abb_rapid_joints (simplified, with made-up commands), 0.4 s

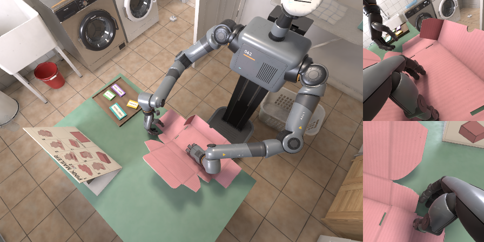R joints 17 39 -12 93 52 -82 40, 563 -287 60, -34 46 -82, 88 -17 -45, 36, tips 17 21 124, 26 73 124, 6 73 125, -15 73 121. L joints 52 28 -61 74 96 -63 -53, 529 -21 20, -16 -2 -99, 10 99 -4, 80, tips 17 2 123, 28 -95 125, 6 -95 125, -17 -95 121. Torso joints 757. Base. Camera 834 98 1124, -33 -26 -91, -61 79 -1
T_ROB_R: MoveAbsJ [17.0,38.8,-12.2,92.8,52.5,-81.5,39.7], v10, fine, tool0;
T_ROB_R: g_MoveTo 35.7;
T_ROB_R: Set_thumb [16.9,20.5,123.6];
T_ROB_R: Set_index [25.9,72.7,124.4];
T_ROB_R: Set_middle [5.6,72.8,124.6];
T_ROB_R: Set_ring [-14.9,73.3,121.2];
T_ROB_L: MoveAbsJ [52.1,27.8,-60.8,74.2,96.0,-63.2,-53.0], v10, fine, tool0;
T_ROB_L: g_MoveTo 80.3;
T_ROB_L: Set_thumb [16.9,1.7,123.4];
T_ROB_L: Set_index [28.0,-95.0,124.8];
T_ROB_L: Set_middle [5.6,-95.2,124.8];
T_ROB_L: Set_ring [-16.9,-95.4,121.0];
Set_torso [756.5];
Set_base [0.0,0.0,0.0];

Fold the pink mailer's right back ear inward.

T_ROB_R: MoveAbsJ [20.7,37.4,-14.8,87.2,49.0,-82.1,44.6], v60, fine, tool0;
T_ROB_R: Set_thumb [16.8,20.8,123.6];
T_ROB_R: Set_index [26.1,73.0,124.3];
T_ROB_R: Set_middle [5.6,73.0,124.6];
T_ROB_R: Set_ring [-14.7,73.7,121.1];
T_ROB_L: MoveAbsJ [52.0,26.5,-61.4,71.5,96.1,-63.5,-54.4], v30, fine, tool0;
T_ROB_L: g_MoveTo 65.1;
T_ROB_L: Set_thumb [15.1,-6.8,124.3];
T_ROB_L: Set_index [27.8,-95.2,124.8];
T_ROB_L: Set_middle [5.6,-90.4,126.3];
T_ROB_L: Set_ring [-16.9,-95.6,121.0];
Set_torso [755.6];
